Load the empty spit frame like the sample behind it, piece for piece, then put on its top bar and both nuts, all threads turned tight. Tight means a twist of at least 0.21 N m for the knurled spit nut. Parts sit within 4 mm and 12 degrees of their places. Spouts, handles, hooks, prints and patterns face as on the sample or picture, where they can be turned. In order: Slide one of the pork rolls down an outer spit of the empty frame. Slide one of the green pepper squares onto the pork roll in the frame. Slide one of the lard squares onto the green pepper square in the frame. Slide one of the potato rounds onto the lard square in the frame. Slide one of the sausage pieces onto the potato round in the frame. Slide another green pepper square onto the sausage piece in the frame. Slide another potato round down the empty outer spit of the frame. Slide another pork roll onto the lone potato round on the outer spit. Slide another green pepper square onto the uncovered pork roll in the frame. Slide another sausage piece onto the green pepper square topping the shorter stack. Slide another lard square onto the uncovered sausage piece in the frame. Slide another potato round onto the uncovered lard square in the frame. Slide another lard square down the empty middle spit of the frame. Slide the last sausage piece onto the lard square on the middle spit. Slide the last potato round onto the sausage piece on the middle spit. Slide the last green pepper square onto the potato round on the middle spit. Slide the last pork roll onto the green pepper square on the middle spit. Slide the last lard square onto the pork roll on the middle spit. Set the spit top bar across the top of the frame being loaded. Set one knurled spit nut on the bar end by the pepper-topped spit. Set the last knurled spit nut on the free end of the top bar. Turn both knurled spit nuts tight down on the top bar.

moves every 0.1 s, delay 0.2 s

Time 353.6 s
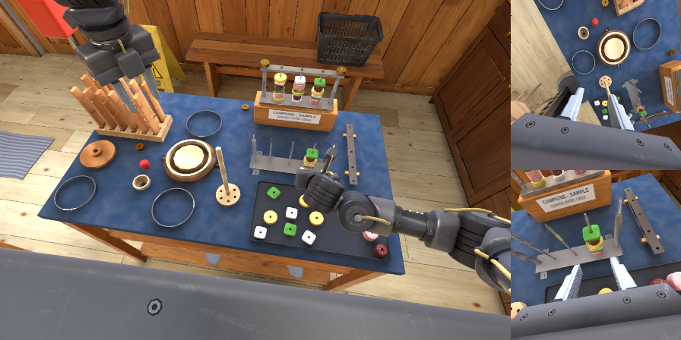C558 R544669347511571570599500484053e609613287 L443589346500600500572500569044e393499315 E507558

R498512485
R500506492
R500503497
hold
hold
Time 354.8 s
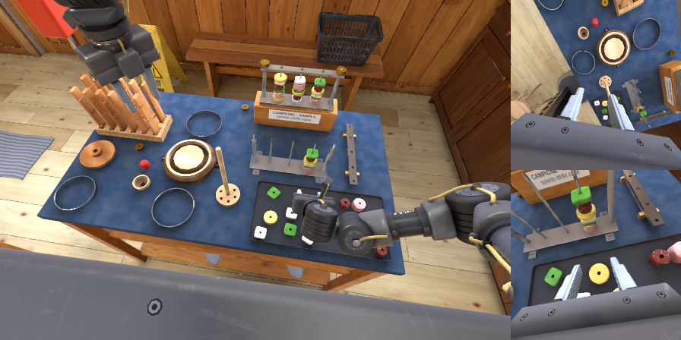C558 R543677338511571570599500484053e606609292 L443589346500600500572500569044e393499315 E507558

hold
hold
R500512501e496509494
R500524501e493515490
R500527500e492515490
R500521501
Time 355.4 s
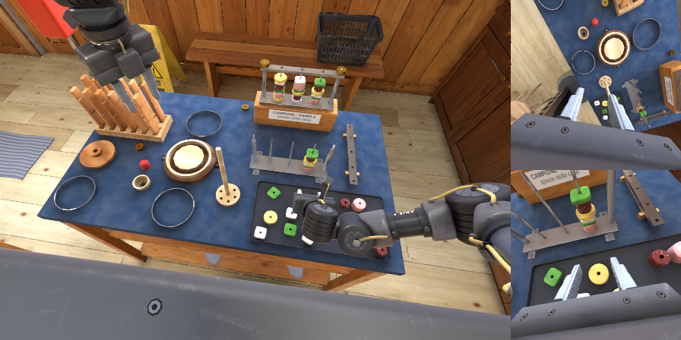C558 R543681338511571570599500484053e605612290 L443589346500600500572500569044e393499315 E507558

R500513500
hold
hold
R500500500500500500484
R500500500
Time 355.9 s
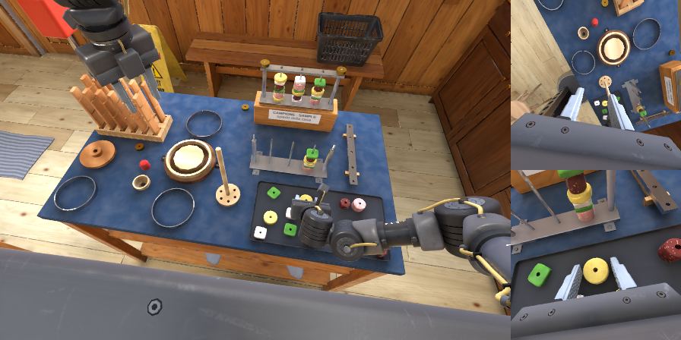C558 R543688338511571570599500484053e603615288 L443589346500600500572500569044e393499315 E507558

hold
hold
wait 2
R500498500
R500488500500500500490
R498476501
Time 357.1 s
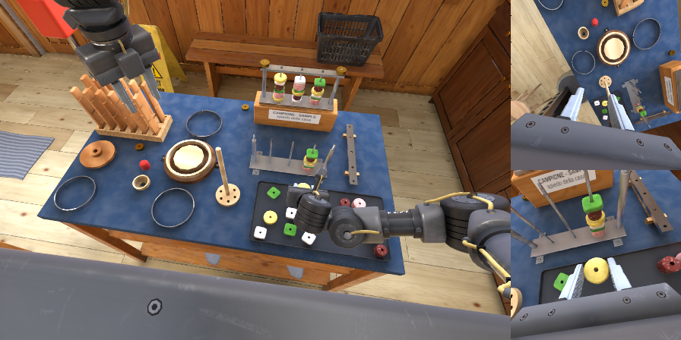C558 R537671345511571569599500484043e603615289 L443589346500600500572500569044e393499315 E507558

R470461533
R470463534
R470465536
R473476539
R478487539
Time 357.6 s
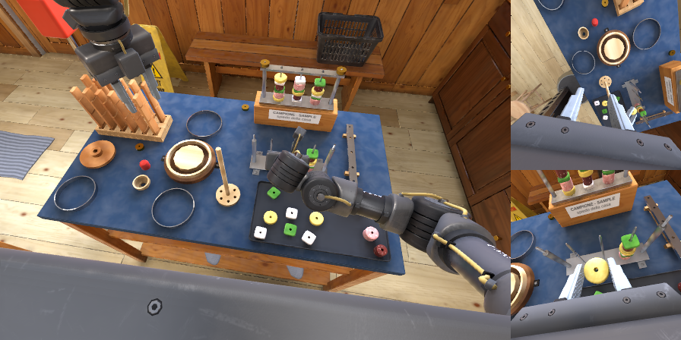C558 R521651363511571569599500484043e584620292 L443589346500600500572500569044e393499315 E507558

R485495532
R492498521
R497500510
hold
hold
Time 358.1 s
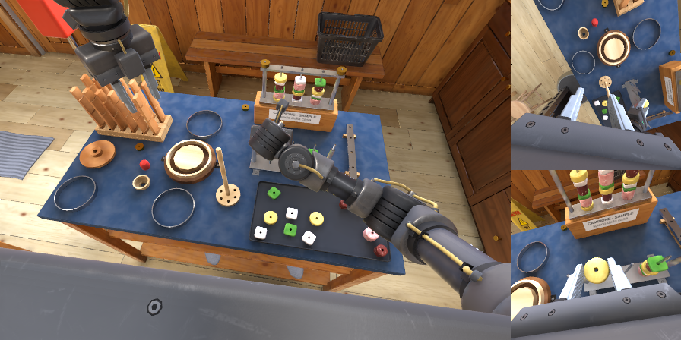C558 R514648377512571569599500484043e572619296 L443589346500600500572500569044e394499315 E507558

R500500500
hold
hold
hold
R500504500
R500508501e497504497
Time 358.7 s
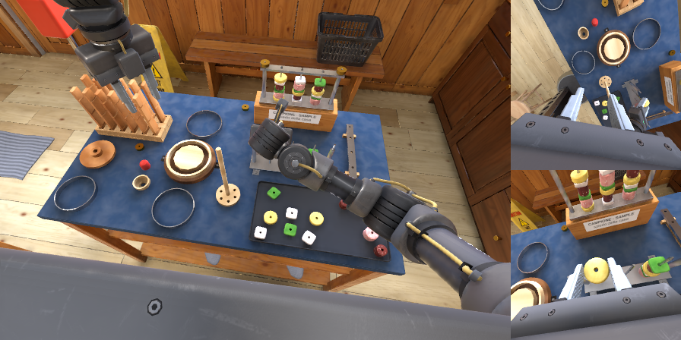C558 R514648377511571570599500484043e572619296 L443589346500600500572500569044e393499315 E507558

R500511501
R500511500
R500513500
R501514499500500500510
R501513499500500500508
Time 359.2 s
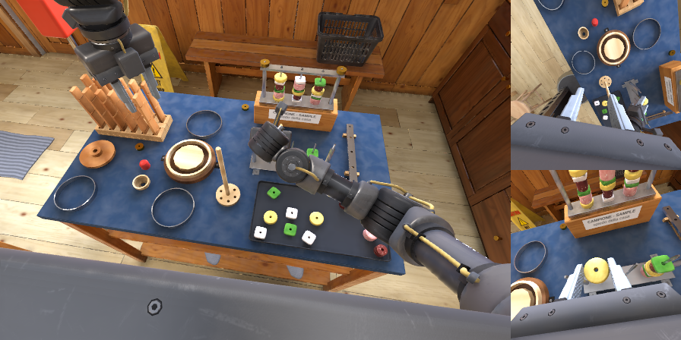C558 R514652377511571570599500484043e571620295 L443589346500600500572500569044e393499315 E507558

hold
hold
hold
hold
R500497500
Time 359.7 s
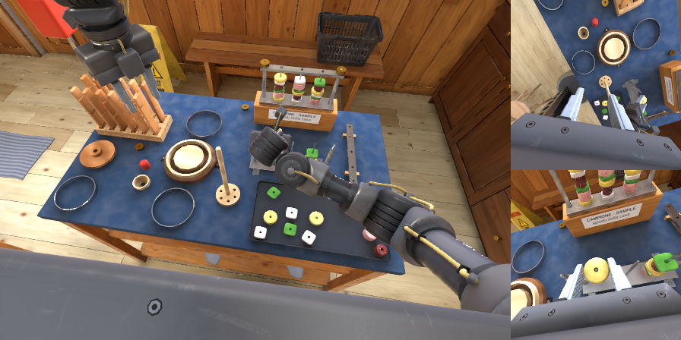C558 R514655377512570570599500484051e571621294 L443589346500600500572500569044e393499315 E507558

R500485499
R500475499
R500480500
hold
hold
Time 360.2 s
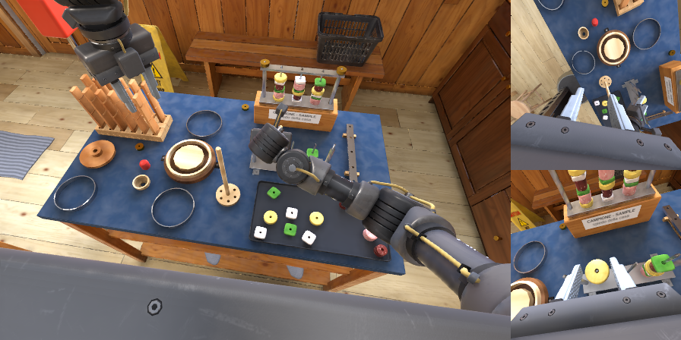C558 R514649377511570570599500484051e572620296 L443589346500600500572500569044e393499315 E507558

R500500500500500500462
hold
hold
hold
hold
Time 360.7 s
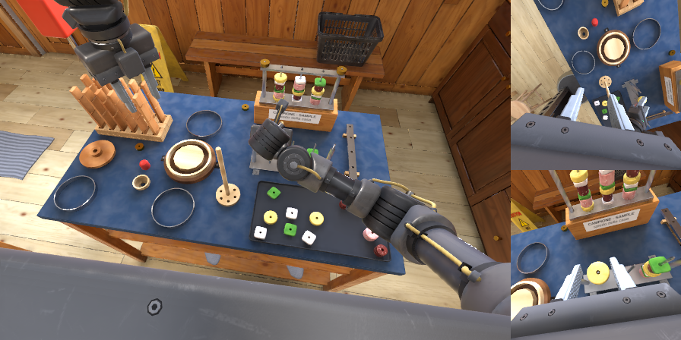C558 R514649377511571570599500484039e571619296 L443589346500600500572500569044e393499315 E507558

hold
hold
R500505500
R500513500
R500524500
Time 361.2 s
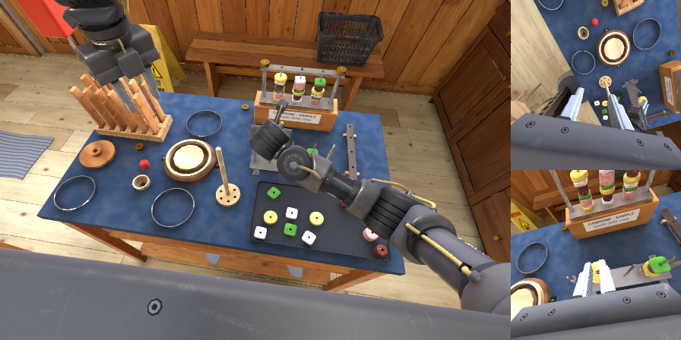C558 R514649377511571570599500484013e571620295 L443589346500600500572500569044e393499315 E507558

R500532500
R501543498
R501548499e491512488
R501550499e488512487
R502549499e487510488
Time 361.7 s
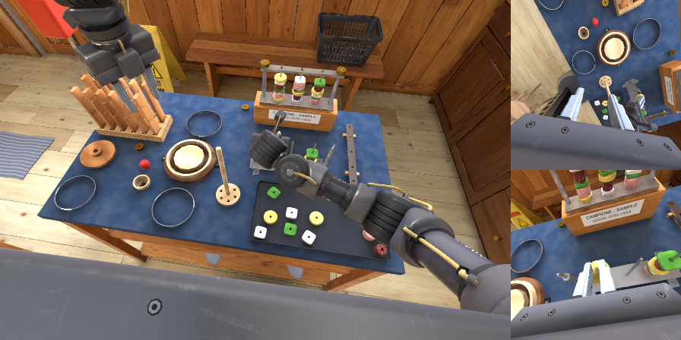C558 R514661378511570571599501484013e570622294 L443589346500600500572500569044e393499315 E507558

R502547498e487509490
R501543498
R501535497
R502526497
R502516498
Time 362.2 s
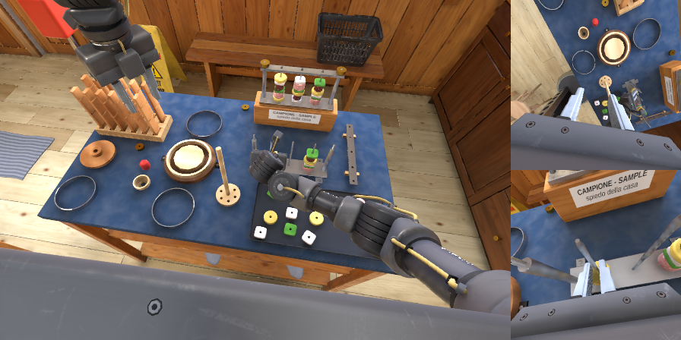C558 R514681378511569571599501484013e564625290 L443589346500600500572500569044e393499315 E507558

hold
R502509499
hold
hold
R503503500
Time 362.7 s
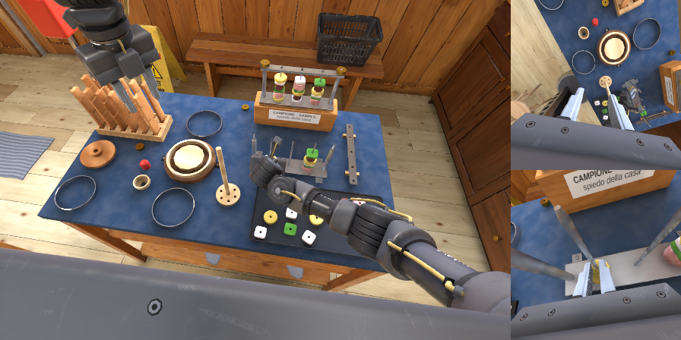C558 R514684378511569571599501484013e563626290 L443589346500600500572500569044e393499315 E507558

R503498498
R500492492
R498487482
R500483468
R507482458500499500535
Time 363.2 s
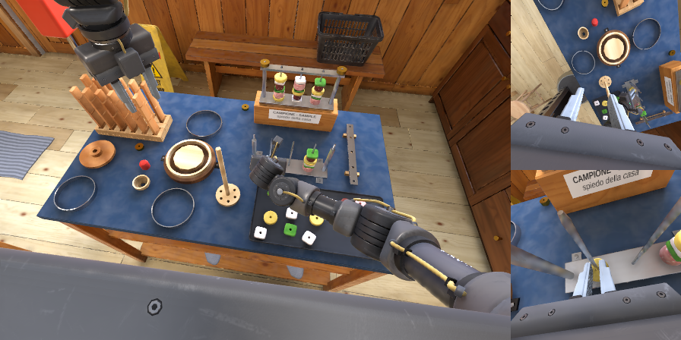C558 R513681373511571570599500484013e567626288 L443589346500600500572500569044e393499314 E507558

R521488458500498500500
R536496464499498500500
R545501467499498500500e552495488
R546502469500497500500e551491487
R545502469500497500500e550487489
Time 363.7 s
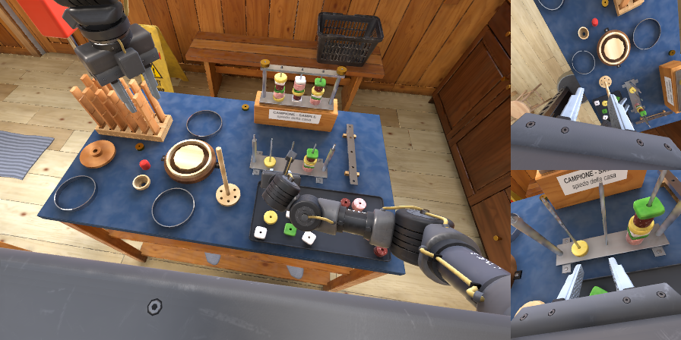C558 R526676353509571570599500487048e589625285 L443589346500600500572500569044e393499315 E507558

R546501469500497500500e549483490
R545501469500497500500e545481490
R546501469500497499500e542479488
R545501470e539480486
R545502469500498500500
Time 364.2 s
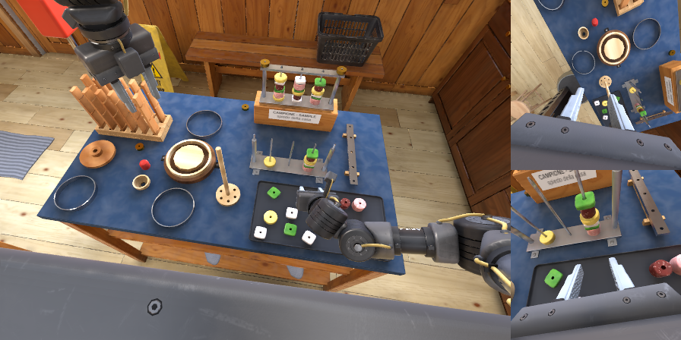C558 R549676337505571571600500493048e614616279 L443589346500600500572500569044e393499315 E507558

R544502469500497500500
R546501469500497500500
R545501470500497500500
R544501470500497500500
R541501471
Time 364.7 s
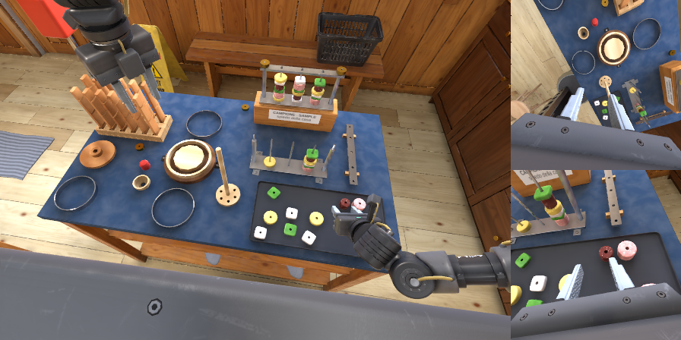C558 R573677321501571571600500498048e634606265 L443589346500600500572500569044e393499315 E507558

R536501475500498500500e524478475
R526500482
R516499489
R507500495
R502502499
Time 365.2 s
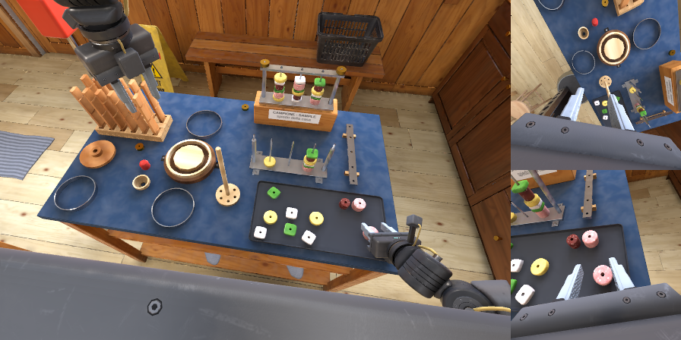C558 R589677309499571571600501501048e645596253 L443589346500600500572500569044e393499315 E507558

hold
hold
hold
R500511500500499500500
R500521500
R500523500
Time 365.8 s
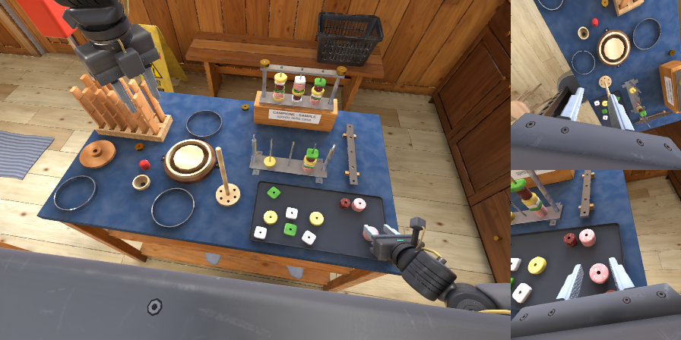C558 R589678309499571571600500501048e644596252 L443589346500600500572500569044e393499315 E507558

R500519500
R500511500
hold
hold
R500500500500500499484
